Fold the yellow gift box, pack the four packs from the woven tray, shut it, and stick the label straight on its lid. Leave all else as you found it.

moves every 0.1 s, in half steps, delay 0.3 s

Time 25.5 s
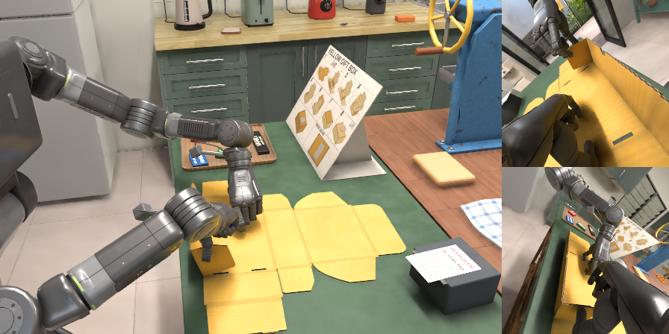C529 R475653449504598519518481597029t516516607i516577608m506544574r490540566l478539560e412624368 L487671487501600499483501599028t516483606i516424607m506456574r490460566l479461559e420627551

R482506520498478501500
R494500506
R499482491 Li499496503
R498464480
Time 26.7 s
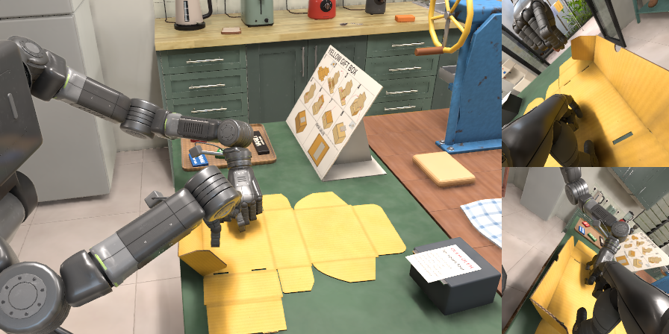C529 R480647448503599516501484599028t516517607i516577608m506544574r490540566l478539560e419619374 L487671488501600499484501599027t516482606i516424607m506456574r490460566l479461559e420627551

R598536465494526490500e523480531
R599536462494528490500
R595536464496526489500
R587536470496524489500
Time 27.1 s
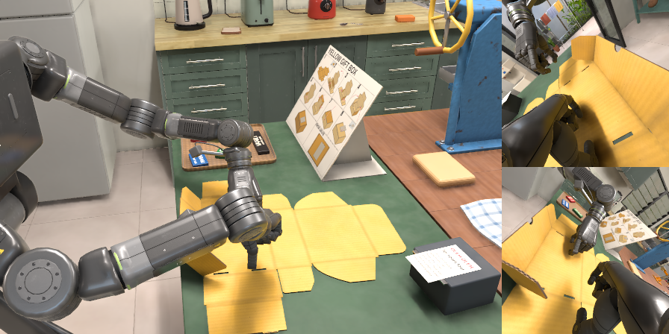C529 R500655440511599510518488598028t516517607i516577608m506544574r490540566l478539560e423616379 L487671488501600499484501599027t516482606i516424607m506456574r490460566l479461559e420627551

R555536483495516491500
R525536495
R505538501
R500534504 Lt499503501
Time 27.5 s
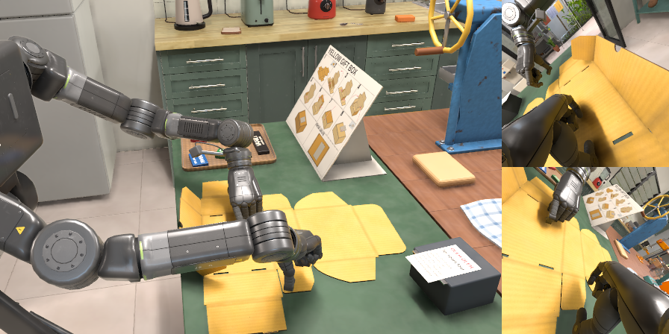C529 R519663433519598505535489593028t516517607i516577608m506544574r490540566l478539560e430611389 L487671488501600499484501599027t516482606i516424607m506456574r490460566l479461559e420627551

R498524508500500500500
R500510512
hold
R499500505
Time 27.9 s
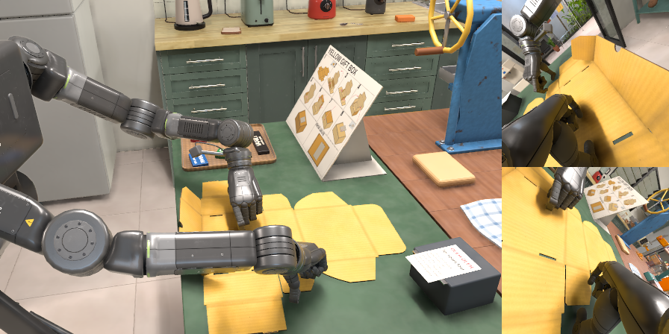C529 R521670433520598503536490593028t516517607i516577608m506544574r490540566l478539560e431611395 L487671488501600499484501599027t516482607i516424607m506456574r490460566l479461559e420627551

R498500501
Rt501501500 Lt499503500
hold
R500500507
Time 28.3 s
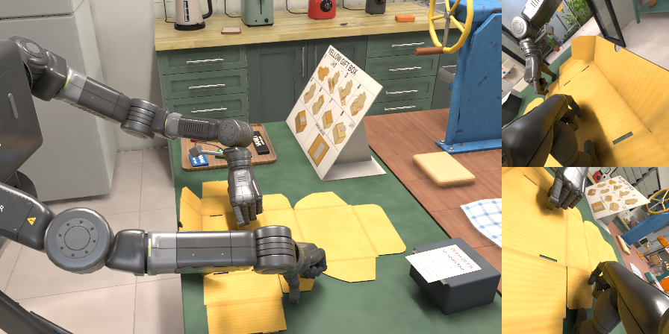C529 R521671434520598503536490593028t515517607i516577608m506544574r490540566l478539560e431611397 L487671488501600499484501599027t516482607i516424608m506456574r490460566l479461559e420627551

R499500514
R498498515 Lt499503500
R498496513t502501499
R497490511
R497482511t504502499 Li499494502
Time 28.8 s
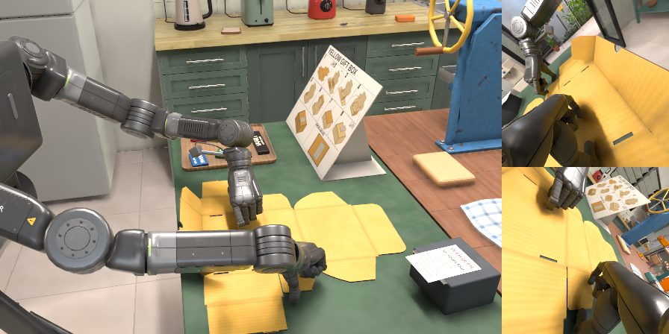C529 R521671435520598503536490593028t514517607i516577608m506544574r490540566l478539560e431611397 L487671487501600499484501599028t516483607i516424608m506456574r490460566l479461559e420627551

R497474514
R499468517t505502498
R497460523t506502498
R496458528t506502498
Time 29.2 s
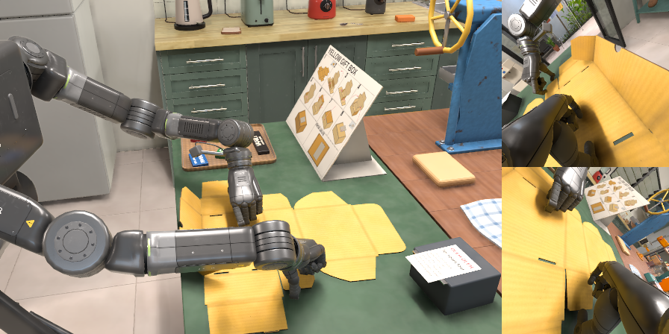C529 R520669435520598503536490593029t513516607i516577608m506544574r490540566l478539560e431612396 L487671488501600500484501599028t516483607i516424607m506456574r490460566l479461559e420627551

R494462536t506502498
R494468541 Lt500501500
R493474546
R490484550t505500499 Li499494503
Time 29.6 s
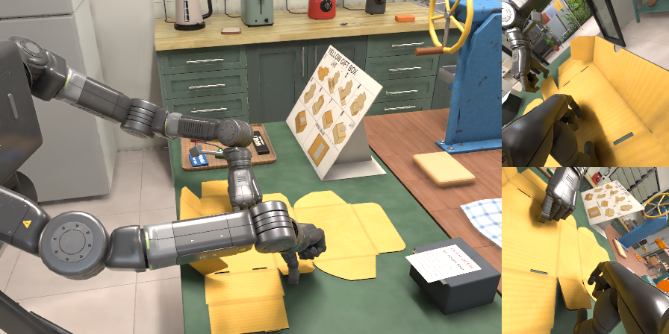C529 R520661438520598503536490593028t515518606i516577608m506544574r490540566l478539560e431611393 L487671488501600500484500599029t516484607i516424607m506456574r490460566l479461559e420627551

R491496552e503500512
R492508549t504497500e503500517 Lt500501500
R493520546t504496501
R492530545t503495501 Lt500501500i499495503
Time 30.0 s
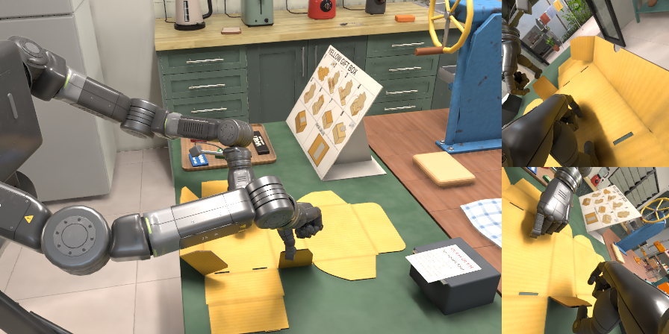C529 R519654447520598503536490593024t517521605i516577608m506544574r490540566l478539560e432609395 L487671488501600500484501599029t516483607i516423607m506456574r490460566l479461559e420627551

R491538540t502494502
R492544533t501492502 Lt500501500
R497530534t499496501 Li499496503
R496528533
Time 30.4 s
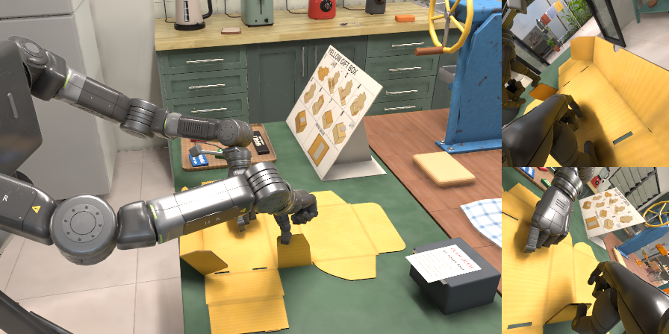C529 R518656457520598503535490593025t519520605i516577608m506544574r490540566l478539560e433608399 L487671488501600499484501599028t516483606i516423607m506456574r490460566l479461559e420627551

R496530525t498499500
R498532520t498500499
R499530514t498501499 Li499497503
R499524510t498502499 Lt500500499
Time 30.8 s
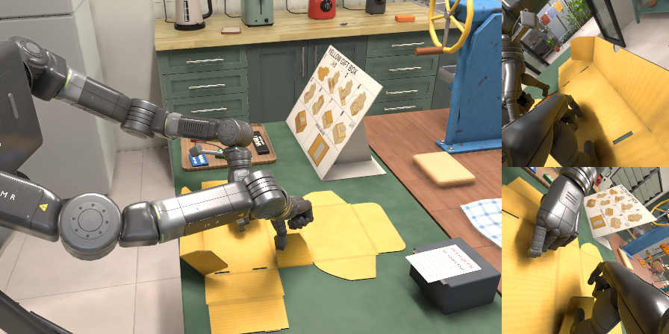C529 R517663464520598503536490593031t519515607i516577608m506544574r490540566l478539560e432611405 L487671488501600499484501599028t516483606i516423607m506456574r490460566l479461559e420627551

R499514505
R500500500t499501499e503494498
R501480490501496502500e510484485 Lt500501500
R504456479501492506500
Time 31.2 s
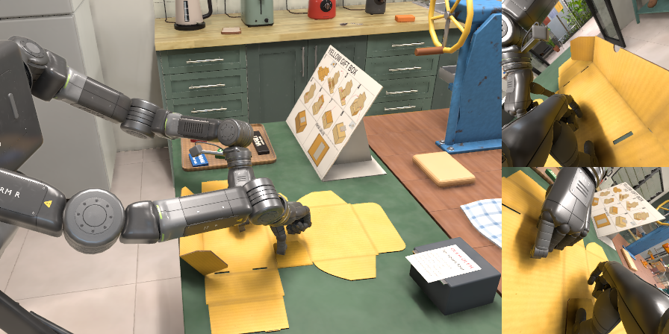C529 R516668467520598503536490593029t516516607i516577608m506544574r490540566l478539560e432612410 L487671488501600499484501599028t516483606i516423607m506456574r490460566l479461559e420627551

R504442467501490506500
R503442461501492506500t501500500
R501444455502492508500
R496448451502490508500
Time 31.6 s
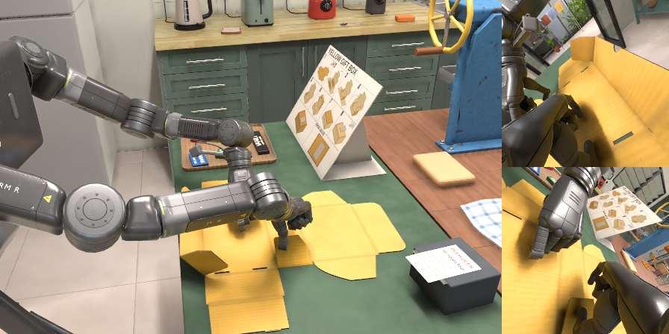C529 R516663465517598504532490594028t515518606i516577608m506544574r490540566l478539560e433609408 L487671488501600499484501599027t516482606i516423607m506456574r490460566l479461559e420627551

R491452442501490506500
R485460435501490506500
R476476424502490508500
R464496416502490508500
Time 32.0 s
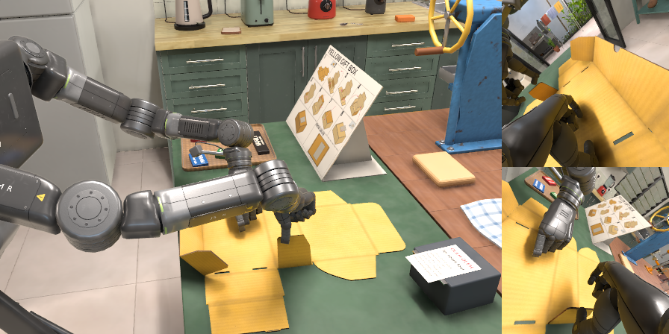C529 R516651455512599507527490596028t516518606i516577608m506544574r490540566l478539560e435604402 L487671488501600499484501599028t516482606i516423607m506456574r490460566l479461559e420627551

R459514411502492508500 Li500497503
R454520406502490508500
R453522405502490508500
R457520412501492506500
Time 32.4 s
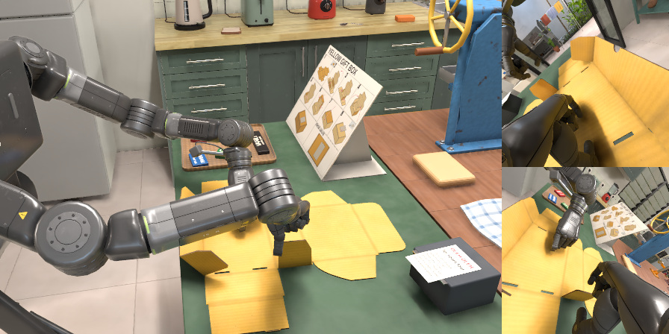C529 R510648439507599509520490597028t516518606i516577608m506544574r490540566l478539560e433605390 L487671488501600499484501599028t516482606i516423607m506456574r490460566l479461559e420627551

R472512445500494504500
Li499496503
Lt500501500
hold
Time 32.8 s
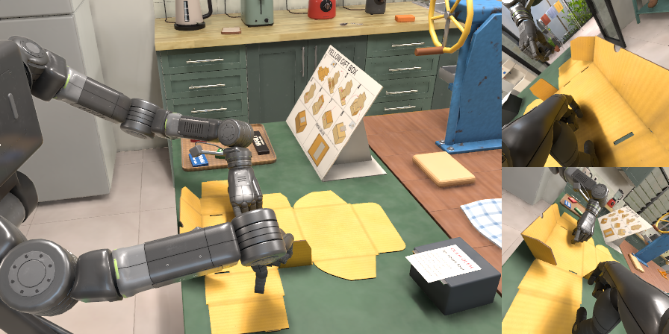C529 R500652420502599510515490598028t516518606i516577608m506544574r490540566l478539560e425610375 L487671488501600499484501599028t516483606i516424607m506456574r490460566l479461559e420627551

hold
hold
R503528466
R503556435500498500500
R499562436
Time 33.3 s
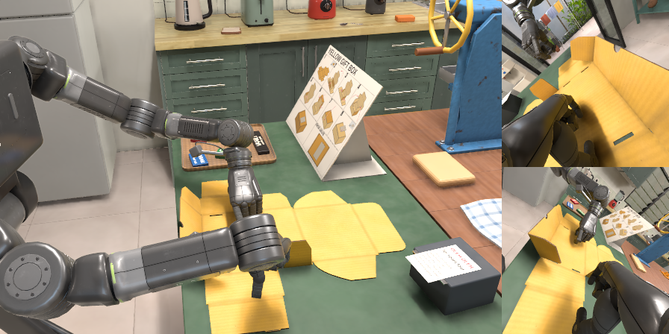C529 R499652420501599510514490598028t516518606i516577608m506544574r490540566l478539560e424610374 L487671488501600499484501599028t516483606i516424607m506456574r490460566l479461559e420627551

R499552459
R501542483
R501538497
R500528507 Lt501501501
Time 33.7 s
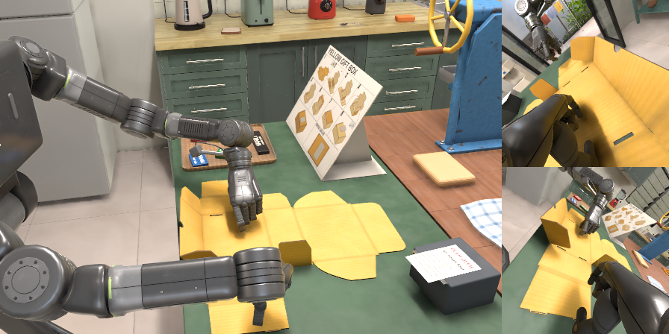C529 R499662410501599510513489599028t516518606i516577608m506544574r490540566l478539560e424612374 L487671488501600499484501599028t516483606i516424607m506456574r490460566l479461559e420627551

R499522510 Li499495503
R498512513
R498504515 Li499495502
R498498515
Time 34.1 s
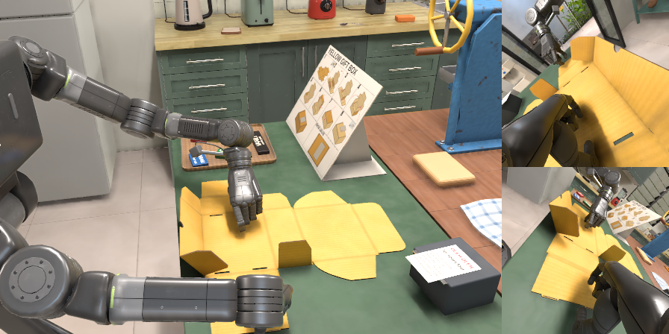C529 R499670408501599510513489599028t516518606i516577608m506544574r490540566l478539560e424613376 L487671488501600499484501599028t516483606i516424607m506456574r490460566l479461559e420627551

R498498513 Lt500501500
R499494510
R499490510
R501482509 Li499495503
